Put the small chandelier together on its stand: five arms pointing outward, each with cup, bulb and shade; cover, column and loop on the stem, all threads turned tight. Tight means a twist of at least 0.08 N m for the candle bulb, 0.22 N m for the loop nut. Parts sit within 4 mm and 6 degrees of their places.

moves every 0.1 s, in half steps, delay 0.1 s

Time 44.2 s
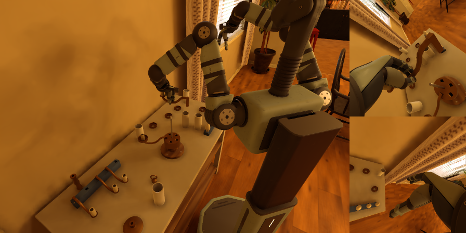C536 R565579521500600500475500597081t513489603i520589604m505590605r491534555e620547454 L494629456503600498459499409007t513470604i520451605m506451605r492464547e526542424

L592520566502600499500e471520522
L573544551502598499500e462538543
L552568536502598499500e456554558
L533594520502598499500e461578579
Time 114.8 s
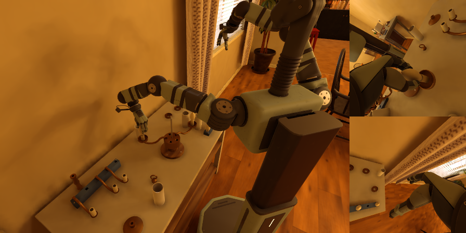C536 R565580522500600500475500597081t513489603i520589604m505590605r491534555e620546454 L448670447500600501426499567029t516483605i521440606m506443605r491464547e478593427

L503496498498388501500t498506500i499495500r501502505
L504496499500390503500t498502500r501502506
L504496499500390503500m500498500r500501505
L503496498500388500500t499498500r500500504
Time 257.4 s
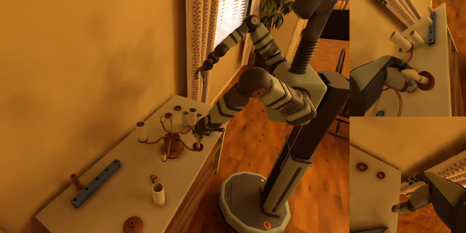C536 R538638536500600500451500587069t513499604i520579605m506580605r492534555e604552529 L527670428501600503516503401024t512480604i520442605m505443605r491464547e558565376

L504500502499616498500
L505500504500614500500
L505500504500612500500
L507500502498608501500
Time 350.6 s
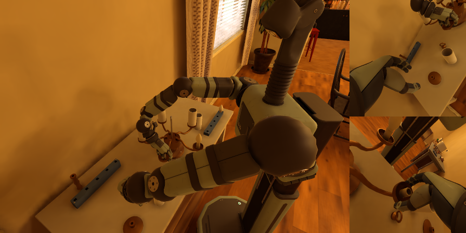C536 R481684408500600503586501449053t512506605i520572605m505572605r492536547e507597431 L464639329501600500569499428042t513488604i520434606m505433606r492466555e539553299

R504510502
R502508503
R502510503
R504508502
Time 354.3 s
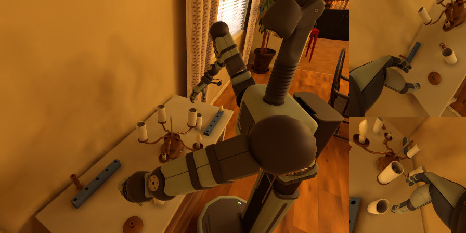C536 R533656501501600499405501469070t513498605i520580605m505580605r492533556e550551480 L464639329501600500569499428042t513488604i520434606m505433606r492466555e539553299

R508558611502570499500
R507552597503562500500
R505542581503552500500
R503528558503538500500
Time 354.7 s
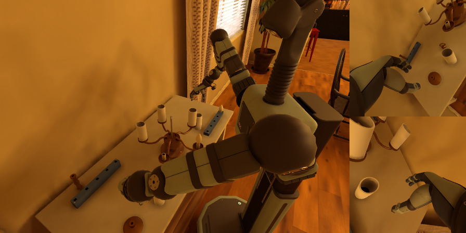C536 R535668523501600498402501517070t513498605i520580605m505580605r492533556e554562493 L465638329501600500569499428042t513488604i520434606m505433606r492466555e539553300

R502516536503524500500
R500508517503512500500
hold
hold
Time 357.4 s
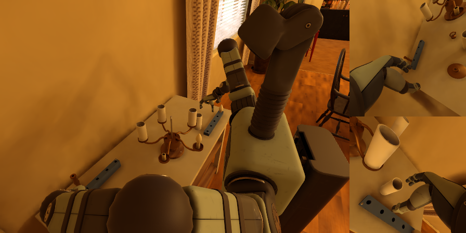C536 R547670497501600499417501555070t513498605i520580605m505580605r492533556e559565461 L428639321501600500549499413042t513488604i520434606m505433606r492466555e494553274

hold
hold
hold
hold
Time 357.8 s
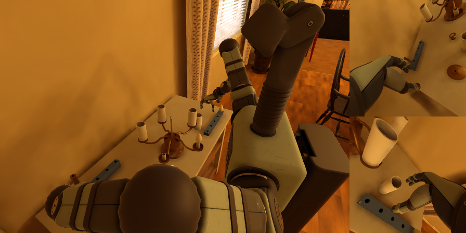C536 R548671499500600499417501555070t513498605i520580605m505580605r492533556e559565461 L430638323501600499549499413042t513488604i520434606m505433606r492466555e494553275

hold
hold
hold
R508502507500508500500i499499500m500499500
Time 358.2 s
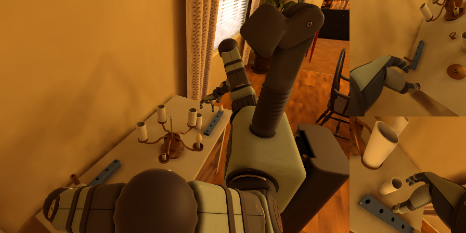C536 R548671498500600499417501555070t513498605i520580605m505580605r492533556e559565461 L429638322501600500549499413042t513488604i520434606m505433606r492466555e494553275

R518504517500516500500t500503500i499496500m500496500
R530510533500528500500t500507500i500492500m500492500
R541516549500540500500t500509500i500490500m500490500
R556522565502556499500t500510500i500494500m500495500
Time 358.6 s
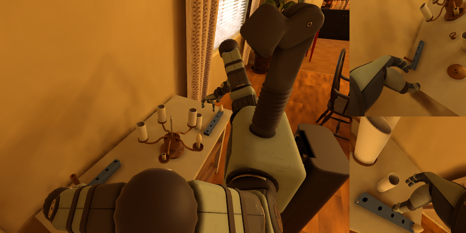C536 R552673504500600499426501568059t513503605i520574605m505574605r492533556e561568463 L429639322501600500549499413042t513488604i520434606m505433606r492466555e494553275

R566526578502566499500t500508500i500496500m500495500
R571528585502570499500t500502500i500496500m500496500
R573528588502572499500t500502500
R573528588502574499500t500504499m500497499
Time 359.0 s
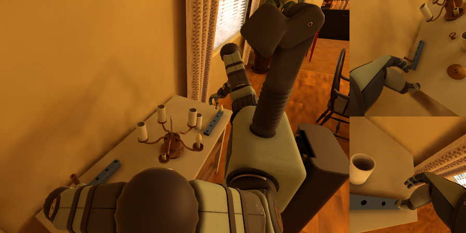C536 R564678518500600499459501591045t513511605i520568605m505568606r492533556e563572465 L429638322501600500549499413042t513488604i520434606m505433606r492466555e494553275

R571526582502570499500t500499500m500499500
R563522571502560499500t500501500i500499500m500499500
R550518557502550499500t500499500i501500500m500501500
R534512539502536499500i500501500
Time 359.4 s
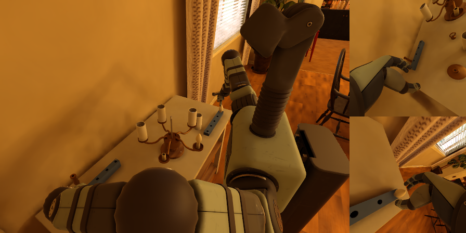C536 R578684536499600499508501600042t513512605i520566605m505566605r492533556e566581470 L429638322501600500549499413042t513488604i520434606m505433606r492466555e494553275

R522506523502522499500i500501500
R512502509502510499500
hold
hold
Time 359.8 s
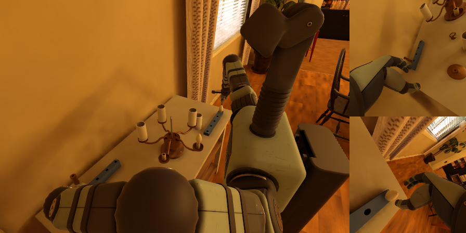C536 R583686543500600500527500596043t513512605i520567605m505567605r492533556e568587471 L429638322501600500549499413042t513488604i520434606m505433606r492466555e494553275

R502498499500500500500
hold
hold
R500496497
hold
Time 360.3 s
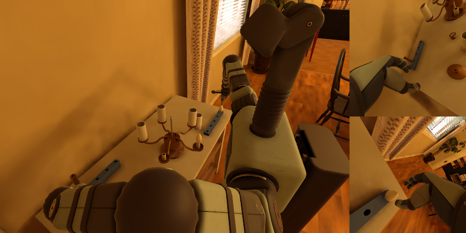C536 R584686543500600500527500596043t513512605i520567605m505567605r492533556e569587471 L429638322501600500549499413042t513488604i520434606m505433606r492466555e494553275

R500498497
R502506499
R502518499
R502534499
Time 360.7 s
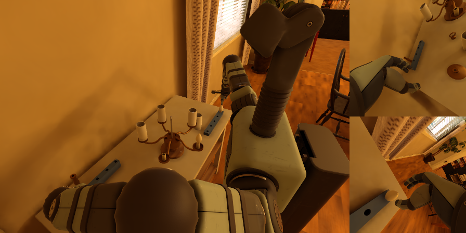C536 R583687543500600500527500596043t513512605i520567605m505567605r492533556e569587471 L429638322501600500549499413042t513488604i520434606m505433606r492466555e494553275

R502548499503500500500
R502554499
R500552497
R500538497
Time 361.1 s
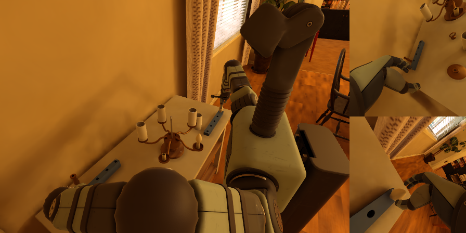C536 R583696543500600501527499596043t513512605i520567605m505567605r492533556e572595473 L429638322501600500549499413042t513488604i520434606m505433606r492466555e494553275

R502520496
R502506496
R500500497
hold
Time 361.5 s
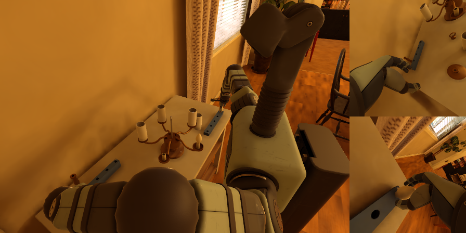C536 R583702543500600501527499596043t513512605i520567605m505567605r492533556e575600474 L429638322501600500549499413042t513488604i520434606m505433606r492466555e494553275

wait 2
Rt500504500i500496500m500497500
Rt500507500i500493500m500493500
Rt500510500i500490500m500490500
Rt500504500i500494500m500495500
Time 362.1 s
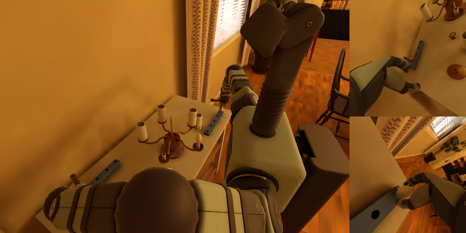C536 R583702543500600501527499596037t513515605i520564606m505564605r492533556e575600474 L429638322501600500549499413042t513488604i520434606m505433606r492466555e494553275

Rt500504500i500494500m500495500
Rt500503499i500498499m500499499
Rt500510498i499496499m500497499r500501498
Rt501516496i499494498m500495498r500500497
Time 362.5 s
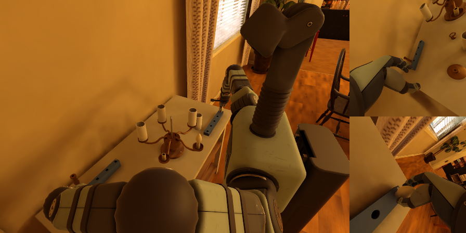C536 R583702543500600501527499596028t513518605i520558606m505558605r492533556e575600474 L429638322501600500549499413042t513488604i520434606m505433606r492466555e494553275

R500492497t501516496i499492498m500493498
R500482497t502516496i499491498m500492498r500500498
R500466497r500500498e490472497
R499448496500498500500r500500498
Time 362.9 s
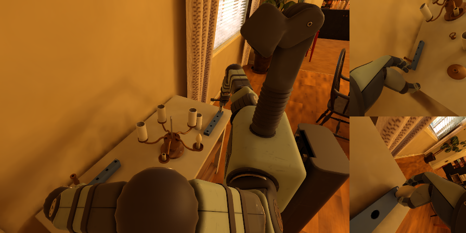C536 R583701543500600501527499596025t513520604i520558605m505558605r492534553e574599473 L429638322501600499549499413042t513488604i520434606m505433606r492466555e494553275

R496436485500490500500r500500498
R491428472500478500500
R483428450500462500500r500500498
R476434428498444501500
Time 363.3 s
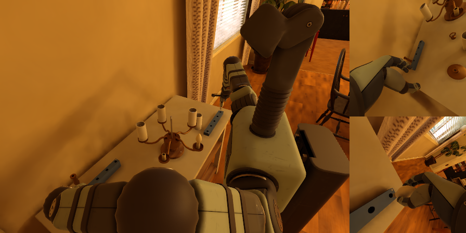C536 R581687539500600501516499599025t513520604i520557605m506558605r492534550e567583470 L429638322501600499549499413042t513488604i520434606m505433606r492466555e494553275

R469444408498428501500e488442477
R462452396500416500500r500501499e496456481
R456456388500408500500e499468486
R457458385498406501500
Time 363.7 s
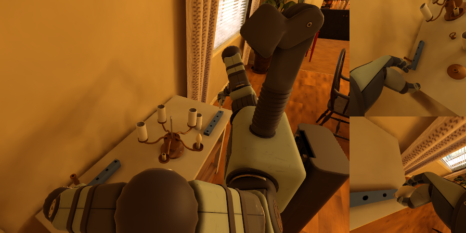C536 R575677523500600501471499596025t513520604i520557605m506558605r492534549e565574466 L429638322501600500549499413042t513488604i520434606m505433606r492466555e494553275

R455460386498406501500r500501499
R454462385498404501500
R449466385498406501500e488480487
R447472385498406501500e490470480
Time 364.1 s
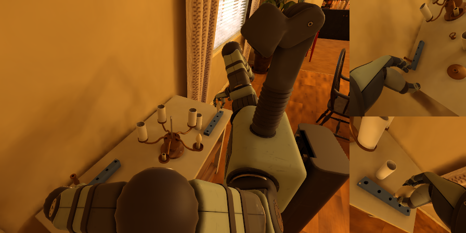C536 R566668499500600500417500556025t513520604i520557605m506558605r492535547e563569464 L429638322501600500549499413042t513488604i520434606m505433606r492466555e494553275

R441480387498404501500e473472478
R433488390498404501500e464474475
R427494395498404501500e447476472
R420496400498404501500
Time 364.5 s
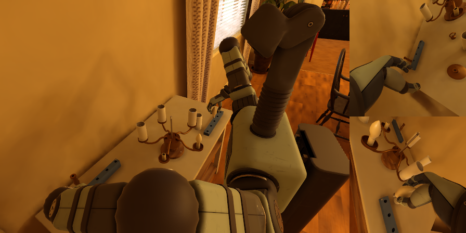C536 R553664476500600501400500491025t513520604i520557605m506558605r492536547e558563459 L429638322501600500549499413042t513488604i520434606m505433606r492466555e494553275

R415500403499406498500
R411500407499406498500
R409498411498406501500
R408498414498408501500
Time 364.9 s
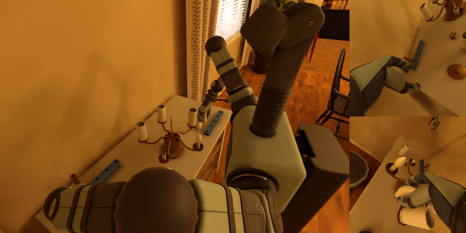C536 R535663456500600500429501429025t513520604i520557605m506558605r492536547e539560450 L429639322501600499549499413042t513488604i520434606m505433606r492466555e494553275

R408498414500408500500
R407498415500408500500
R407498415498410501500
R407498415500408503500
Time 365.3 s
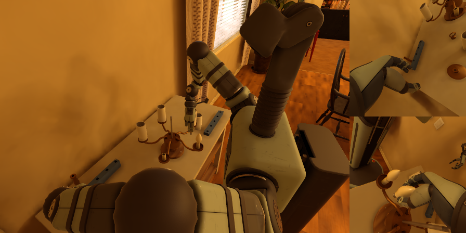C536 R515663438501600500490500400025t513520604i520557605m506558605r492536547e520561432 L429639322501600500549499413042t513488604i520434606m505433606r492466555e494553275

R407498415500408503500e443532410
R408498417500410500500
R417500425500420500500e467534450
R429498438500432503500e478528471
